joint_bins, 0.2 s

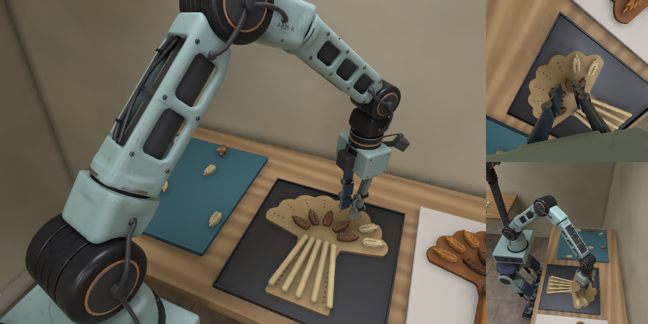R joints 14 40 -19 92 17 50 1, 515 -250 78, 2 0 -100, -65 -76 -1, 25. Torso joints 385. Base. Camera -148 -301 674, 72 35 -60, 43 -90 -1

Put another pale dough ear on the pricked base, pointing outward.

120 115 141 148 115 119 94 55 128 128 128 128
